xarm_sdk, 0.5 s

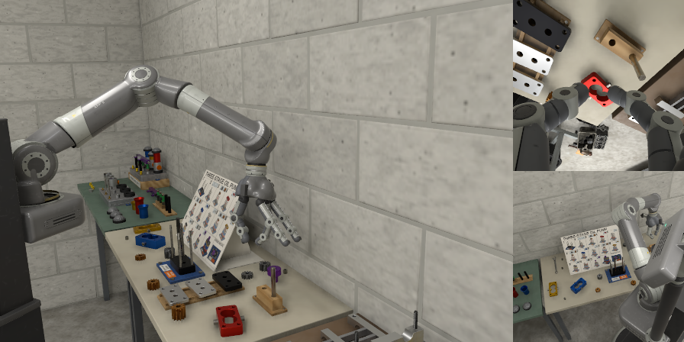R 357 -515 197, -18 1 -98, -6 -100 0, 22, tips 0 -24 176, 30 125 157, 0 21 178, -30 122 159. Base. Camera -707 -1123 645, 86 47 -21, 48 -88 -3
arm.set_servo_cartesian([356.9, -515.3, 196.8, 179.8, 10.3, -3.3])
arm.set_gripper_position(123)
arm.move_thumb(0.0, -24.0, 176.2)
arm.move_index(30.3, 124.7, 156.8)
arm.move_middle(0.0, 21.3, 178.1)
arm.move_ring(-30.3, 121.9, 159.5)
base.move(0.0, 0.0, 0.0)

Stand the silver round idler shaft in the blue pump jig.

arm.set_servo_cartesian([336.8, -589.9, 154.5, 180.1, 12.2, -19.0])
arm.move_thumb(0.0, -24.1, 176.2)
arm.move_index(30.3, 124.7, 156.9)
arm.move_middle(0.0, 20.7, 178.0)
arm.move_ring(-30.3, 125.9, 155.6)
